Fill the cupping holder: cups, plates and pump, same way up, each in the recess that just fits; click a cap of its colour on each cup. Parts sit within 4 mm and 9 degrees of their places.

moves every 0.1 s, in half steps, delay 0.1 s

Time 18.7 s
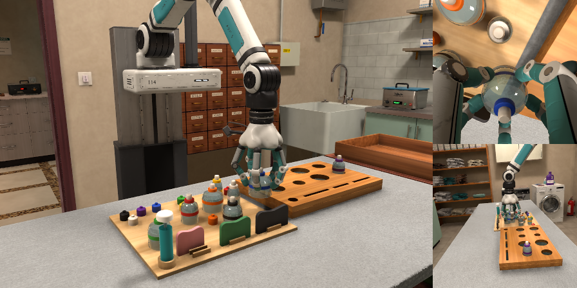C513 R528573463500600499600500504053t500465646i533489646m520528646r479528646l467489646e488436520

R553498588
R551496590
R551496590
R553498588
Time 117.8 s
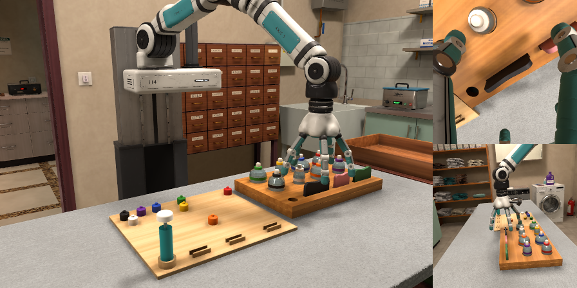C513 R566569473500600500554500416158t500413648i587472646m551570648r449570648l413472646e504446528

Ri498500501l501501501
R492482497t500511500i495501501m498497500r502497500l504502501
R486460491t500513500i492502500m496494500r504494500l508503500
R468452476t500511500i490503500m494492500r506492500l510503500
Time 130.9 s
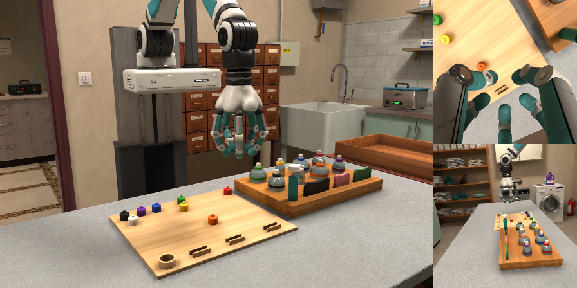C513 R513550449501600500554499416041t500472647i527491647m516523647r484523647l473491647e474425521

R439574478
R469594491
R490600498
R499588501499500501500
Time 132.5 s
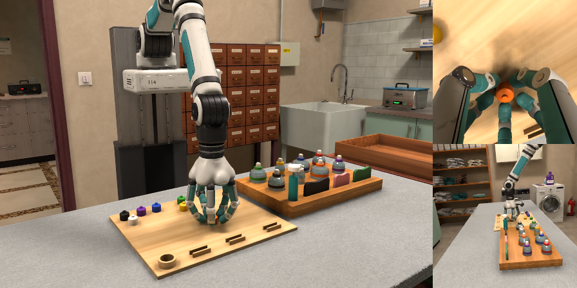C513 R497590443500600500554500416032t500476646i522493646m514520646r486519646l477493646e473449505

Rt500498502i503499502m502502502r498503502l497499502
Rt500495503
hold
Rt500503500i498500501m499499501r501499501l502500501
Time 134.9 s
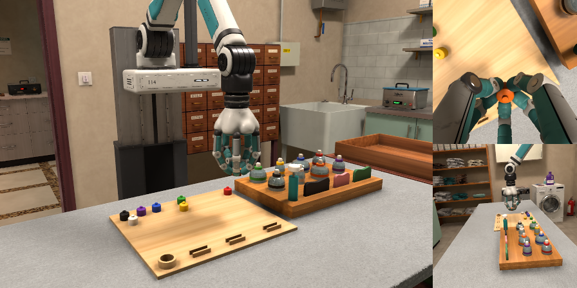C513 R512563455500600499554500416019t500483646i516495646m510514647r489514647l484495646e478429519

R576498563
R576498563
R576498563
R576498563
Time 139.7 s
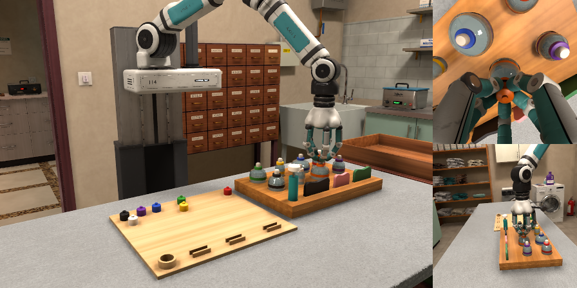C513 R578571507500600500554500416018t500483647i516495646m510514647r489514646l484495646e512439544

R497522500
R496528501
R496528501
hold
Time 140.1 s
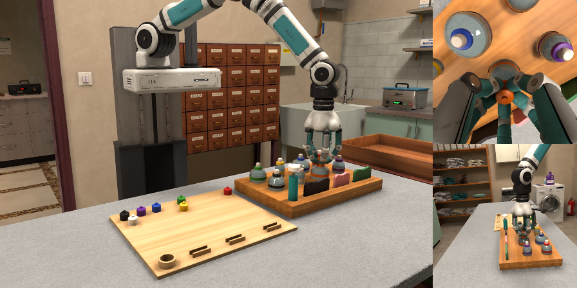C513 R578573507501600499554499416018t500483647i516495646m510514646r489513646l484495646e513441544

hold
R496502501
R496484501
R496482501
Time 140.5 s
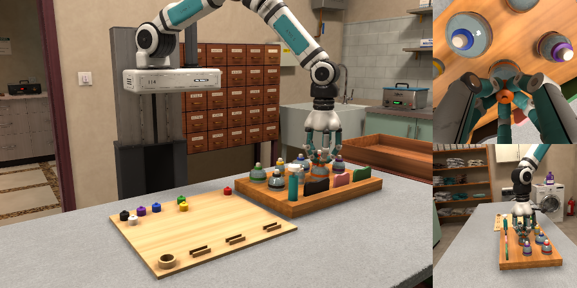C513 R578572507500600500554500416018t500483647i516495646m510514647r489514646l484495646e512440544

hold
hold
hold
hold
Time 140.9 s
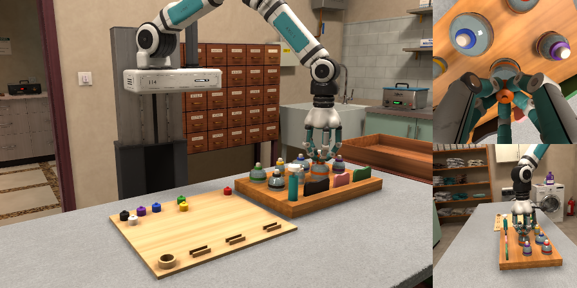C513 R577570507500600500554500416018t500483647i516495646m510514647r489514646l484495646e512439544

R499506501t500506497i491503496m495492496r506493496l509503496
R499512501t500502499i497501499m498498499r502498499l503501499
R497508500t500499500i501500500m500501500r499500500l499500500
hold
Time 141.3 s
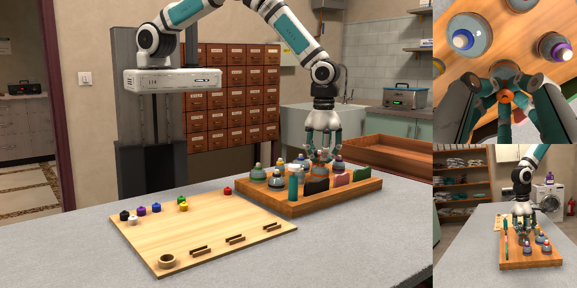C513 R578572507500600500554500416020t500483647i517495647m510515647r489514647l483494647e512440544

R496500501t500499499m500501499r500501499l499500499
Ri501500499m501501499r500501499
Rt500496500i503499500m502502500r498503500l497499500
Rt500493500i508497500m505506500r496506500l493498500
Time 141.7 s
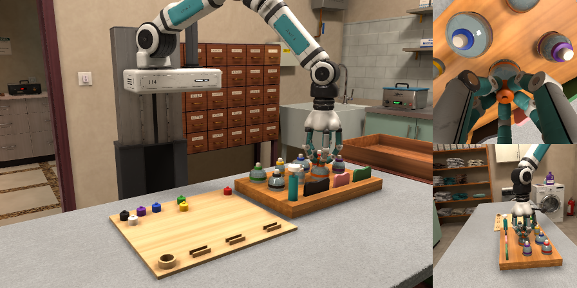C513 R578572507500600500554500416023t500481646i518494646m511516647r488516646l482494646e512440544

Ri507498500m504504500l494498500
Ri504499500r498503500l496499500
Rm501501500
hold
R497492500t500501500m499499500r501499500l501500500
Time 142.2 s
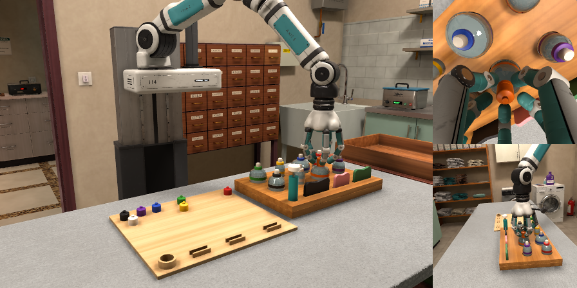C513 R578572507500600500554500416035t500474646i524492646m515520646r485521646l476492646e512440544

R497470500t500502499i498500499m498497499r502498499l503501499
R490446498t500505498i493502497m495494497r505494497l508502497
R461448485500498500500t500499500i501499500m500501500r500501500l500499500
R424464471500496500500t500501500i498501499m498498499r502498499l503501499
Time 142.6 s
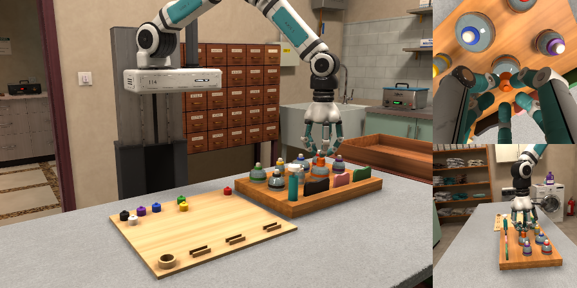C513 R576565506500600499555499416028t500477645i521493645m512517645r487517645l480494645e510436545

R404482459500496500500t500498502i503499502m502503502r498502502l496499502
R400492458500496500500t500500501i500500501m500499500r500499500l501501500
R400498461500494500500t500504498i495502498m497495498r503496498l505502498
R400498461t500499500i500500501m501501501r499501501l498499501
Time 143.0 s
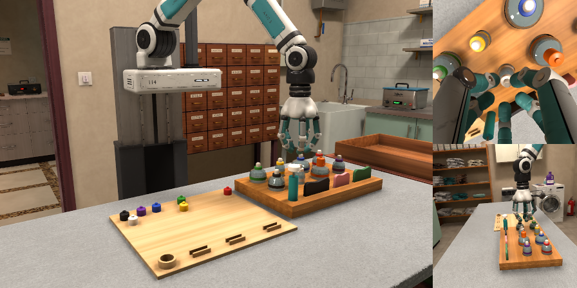C513 R556562497501600500557499418030t500476647i523493646m513518646r487518646l479493646e500426541

R400498461500496503500t500499500
R400498461500494503500
R400498461500494500500t500499501
R399498459500496500500m501501500l499500500
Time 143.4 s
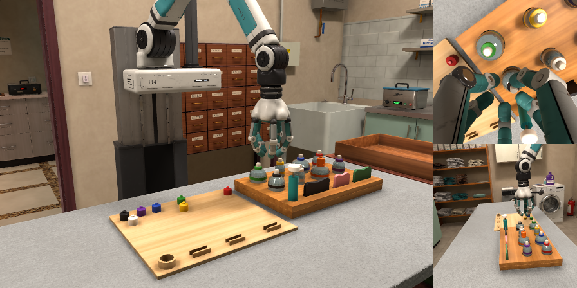C513 R534562488500600500561500421031t500476646i523493647m514519647r486519647l477492647e490421536

R400498458500496500500
R401498459499494501500
R400498461
R400498461500496500500
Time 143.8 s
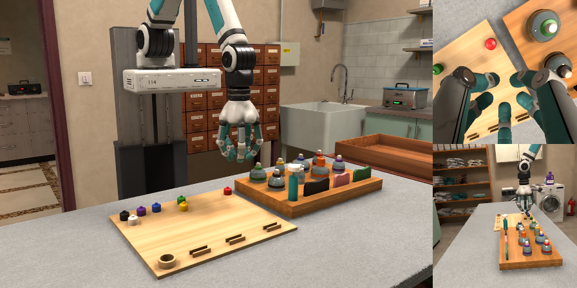C513 R515562480500600500563500423033t500475647i523493647m514519647r486519647l477493647e479418531

R399498459500494500500
R399498459
R401498459499496501500
R401498459499494501500
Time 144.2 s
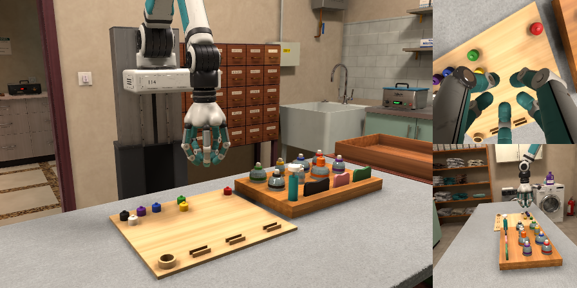C513 R493562471501600500566499425033t500475647i523493647m514520647r486519647l477493647e468417526

R400498461
R400498461501496501500
R401500459501494501500
R401502459499494501500
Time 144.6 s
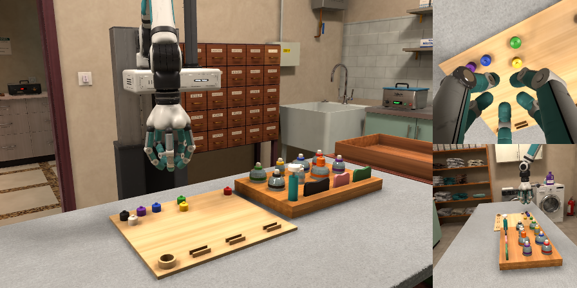C513 R468562460501600500569500428033t500475647i523493647m514520647r486519647l477493647e457418522

R403510461499496501500
R407522462499496501500
R424548471499496501500
R448572481
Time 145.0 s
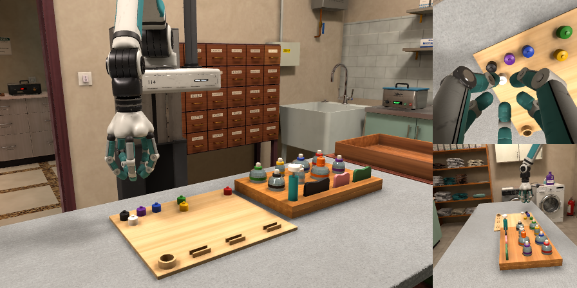C513 R448566451500600500572500431033t500475647i523493647m514520647r486519647l477493647e447422516

R475576491500498500500
R493562499
R500534503
hold
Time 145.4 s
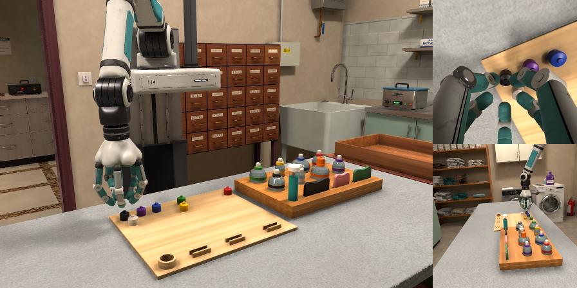C513 R443581449500600501573500432033t500475647i523493647m514520647r486519647l477493647e443433508

hold
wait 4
R501498501
hold
hold
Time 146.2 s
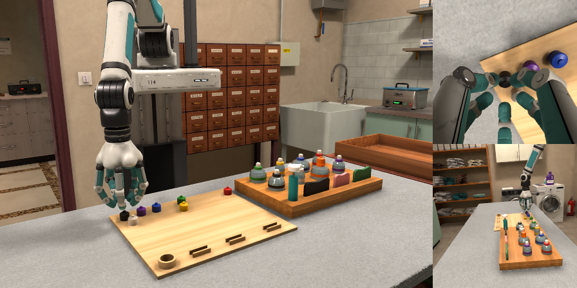C513 R443581449500600500573500432033t500475647i523493647m514520647r486519647l477493647e443434507

hold
R500518503
R500536503
R500538503
R499528501
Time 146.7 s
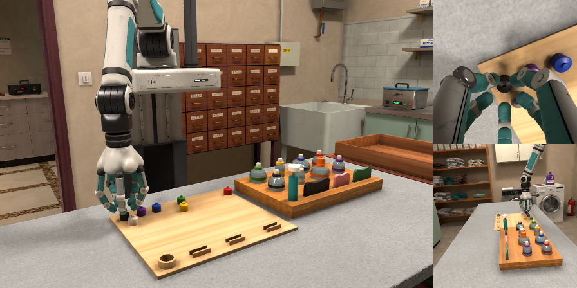C513 R443584450500600500573500432033t500475647i523493647m514520647r486519647l477493647e443437505

R499514501
hold
R500498503
hold
Rt500502500i498501500m499499500r501499500l502500500
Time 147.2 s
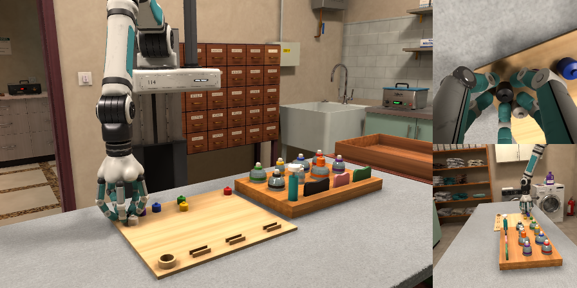C513 R443590449500600500573500431033t500475647i523493647m514520647r486519647l477493647e443440504

Rt500506500i495502500m497496500r503496500l505501500
hold
Rt500506500i495501500m497496500r503496500l505502500
Rt500506500i494501500m497496500r503496500l505502500
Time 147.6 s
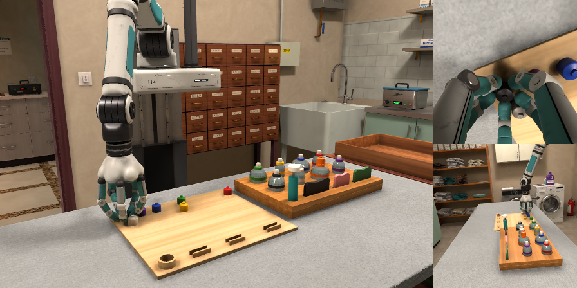C513 R443590450500600500573500432025t500480647i519494647m513517647r488517647l480493647e443440504

Rt500506500i495501500m497496500r504496500l505502500
Rt500502499i498501499m499499499r502498499l502501499
Rt500505497i494502496m496495496r504494496l506502496
Rt500508495i489504493m493491494r507490493l510503494
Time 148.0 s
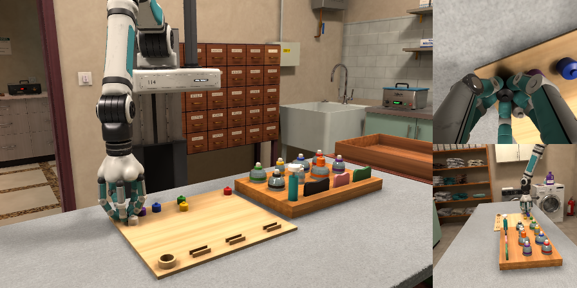C513 R443589450500600500573500431021t500483648i517495648m511515647r489515648l483494647e443440504

Rt500510494i487504492m492489493r508488492l513504493
R499494501l512504493
R499478501
R500458503i488504494
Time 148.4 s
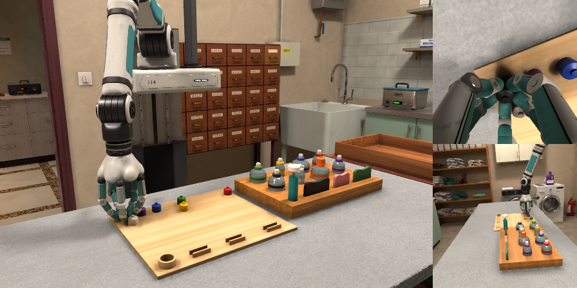C513 R443589450500600500573500432019t500484646i516495646m510514646r489515647l484495646e443440504

R500428503
R504408504
R527408510
R552424519
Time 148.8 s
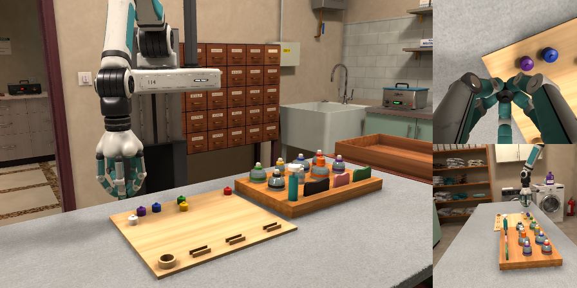C513 R443575450500600500573500431019t500484646i516495647m511514646r489515647l484495646e443430510

R573452526
R587476532
R594490533
R596496535
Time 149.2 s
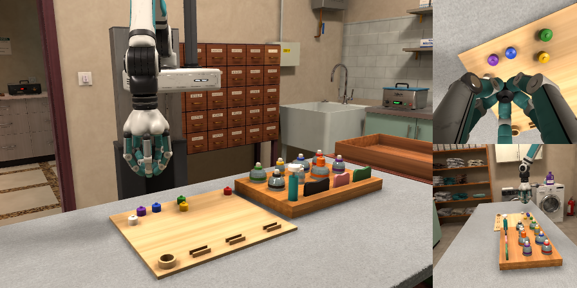C513 R461563456500600500573500431019t500484646i516495647m511514646r489515647l484495646e451421518

R596498535
R596500535
R594500533
R594498533
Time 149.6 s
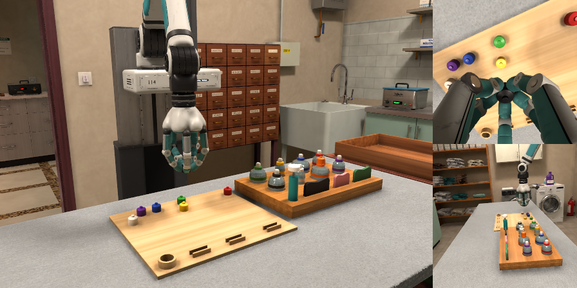C513 R483563463500600500573500431019t500484646i516495647m511514646r489515647l484495646e462419521

R594498533
R594498533i488504493m492490493l511503494
R594498533
R593498535
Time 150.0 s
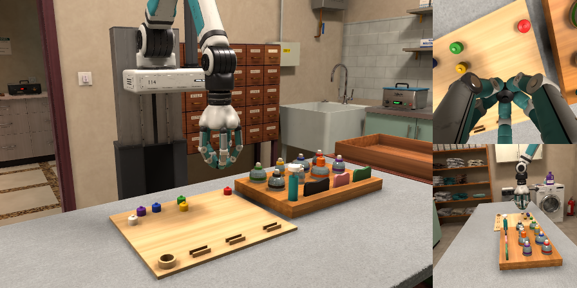C513 R505563470500600500573500431019t500484646i516495647m510514646r489515647l484495646e473420525

R593498535
R594498533
R592500533
R590502532
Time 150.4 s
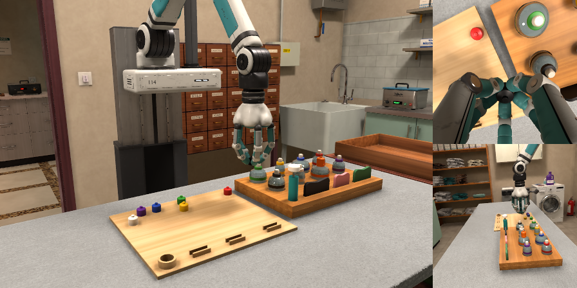C513 R523563477500600500573500431019t500484646i516495646m510514646r489515647l484494646e484422529

R576508526
R554514520
R525508512
hold
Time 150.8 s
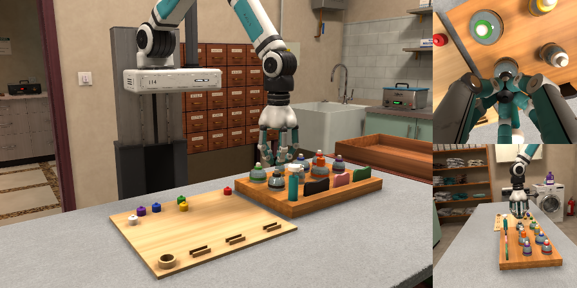C513 R541566483500600500573500432019t500484646i516495646m510514646r489515647l484494646e493427532

hold
hold
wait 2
R497498500
R496498499t500508496l510505494
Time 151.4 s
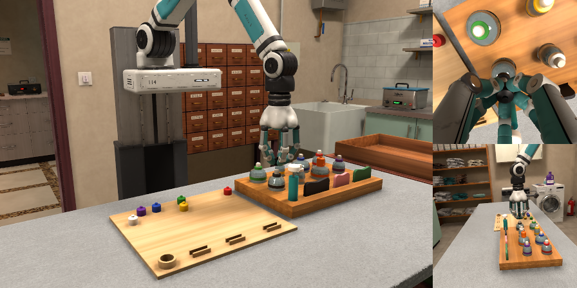C513 R541566483500600500573500431019t500484646i516495646m510514646r489515647l484494646e493427532

hold
hold
hold
R497508503
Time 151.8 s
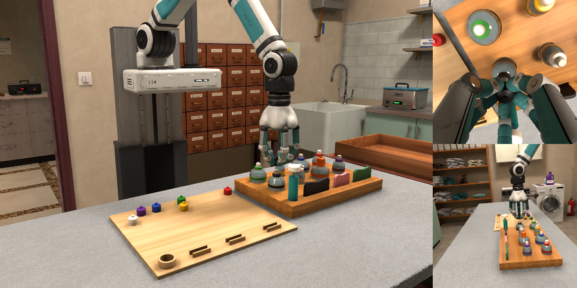C513 R541566483500600500573500431019t500484646i516495646m510514646r489515647l484495646e493427532

R494518503
R494520503
R496516501
R499516501501498499500
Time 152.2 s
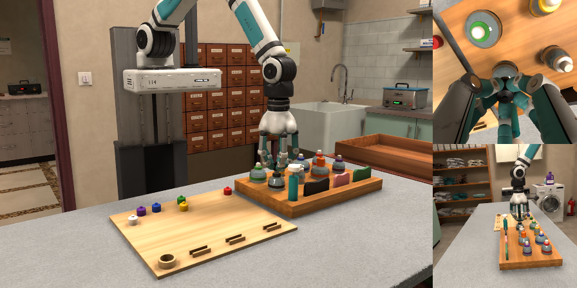C513 R541570483500600500573500431019t500484646i516495646m510514646r489515647l484495646e494429531

R499518501
R496522501500500500500
R496526501
R496528501t500509495l511504494
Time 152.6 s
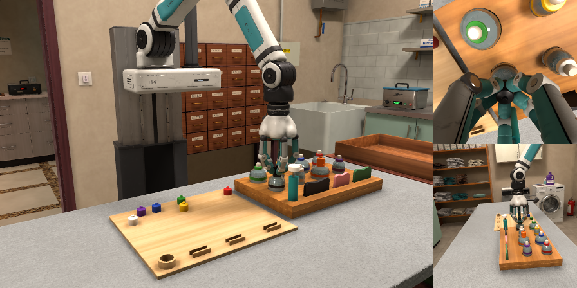C513 R541573483501600500573500432018t500484646i516495646m510514646r490514646l484494646e495431530

R496524501
hold
hold
R496502501
R496484501
